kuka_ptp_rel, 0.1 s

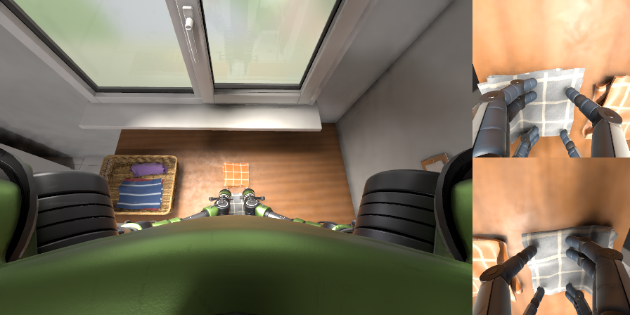R joints -63 -21 77 -51 -44 -84, 226 -58 25, 0 5 -100, -100 -4 0, 44, tips 0 -31 145, 12 30 146, -12 30 147. L joints -65 -20 77 -51 -46 -83, 223 51 25, 0 -5 -100, 100 -4 0, 44, tips 0 31 146, 12 -30 146, -12 -30 147. Torso joints 841. Base. Head 0 69. Camera 87 0 1071, 36 0 -93, 0 -100 0

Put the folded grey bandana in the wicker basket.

R: PTP_REL {A1 0.06, A2 0.08, A3 -0.18, A4 -0.08, A5 0.10, A6 0.07}
R: GRIP(44.2)
L: GRIP(44.2)
